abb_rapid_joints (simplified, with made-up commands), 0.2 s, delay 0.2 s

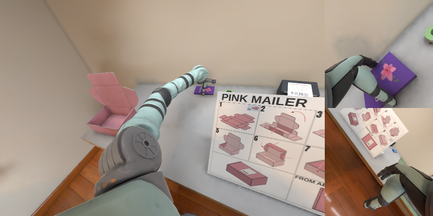R joints 0 86 26 122 128 -79 2, 418 -341 143, 0 0 -100, 64 76 0, 66, tips 13 0 104, 18 78 106, 3 79 105. L joints 53 69 -29 50 70 -64 54, 620 633 10, 2 1 -100, -74 -67 -2, 81, tips 13 10 103, 18 -90 103, 3 -90 105. Torso joints 151. Base. Head 66 34. Camera 159 80 492, 18 75 -63, 88 -41 -23
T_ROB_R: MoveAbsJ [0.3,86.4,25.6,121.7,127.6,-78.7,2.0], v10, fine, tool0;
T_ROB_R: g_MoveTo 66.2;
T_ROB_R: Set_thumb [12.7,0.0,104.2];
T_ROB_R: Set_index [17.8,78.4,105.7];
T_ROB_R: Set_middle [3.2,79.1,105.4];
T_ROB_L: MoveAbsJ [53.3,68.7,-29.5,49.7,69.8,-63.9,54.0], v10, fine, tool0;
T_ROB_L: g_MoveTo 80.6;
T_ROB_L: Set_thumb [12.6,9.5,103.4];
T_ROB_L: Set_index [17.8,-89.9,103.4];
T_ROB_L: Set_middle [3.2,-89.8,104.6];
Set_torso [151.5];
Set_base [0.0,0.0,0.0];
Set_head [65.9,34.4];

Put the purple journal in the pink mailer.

T_ROB_R: MoveAbsJ [0.1,86.2,25.9,121.8,127.6,-78.8,2.0], v10, fine, tool0;
T_ROB_R: g_MoveTo 66.3;
T_ROB_R: Set_thumb [12.8,-0.2,104.2];
T_ROB_R: Set_index [17.8,78.6,105.6];
T_ROB_R: Set_middle [3.3,79.3,105.4];
T_ROB_L: MoveAbsJ [54.6,71.5,-29.1,52.5,72.5,-68.2,55.5], v150, fine, tool0;
T_ROB_L: g_MoveTo 71.9;
T_ROB_L: Set_thumb [13.5,-10.1,106.6];
T_ROB_L: Set_index [17.5,-78.0,106.4];
T_ROB_L: Set_middle [3.2,-83.0,105.7];
Set_head [65.8,34.4];
